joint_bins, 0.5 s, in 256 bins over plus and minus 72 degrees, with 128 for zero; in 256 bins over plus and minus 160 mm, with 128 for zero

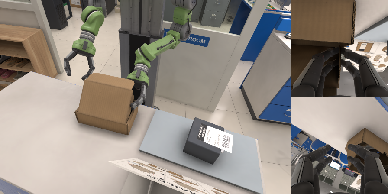R joints -22 -53 45 113 139 75 64, 432 -138 142, 73 -4 -68, -33 86 -40, 42, tips 18 -29 146, 18 29 146, -18 29 146, -18 -29 146. L joints -25 -28 7 113 126 41 131, 491 116 95, 92 1 -39, -3 100 -5, 0, tips 18 7 146, 18 -5 147, -18 -6 146, -18 6 146. Torso joints 812. Base. Camera 933 253 573, -72 -13 -68, -24 97 6

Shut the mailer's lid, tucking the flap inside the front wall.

131 143 169 98 114 199 46 85 128 128 128 128 128 128 128 128 128 128 128 128 128 129 125 129 128 128 128 0 129 127 128 128 127 129 128 128 128 128 128 128 129 128 128 128
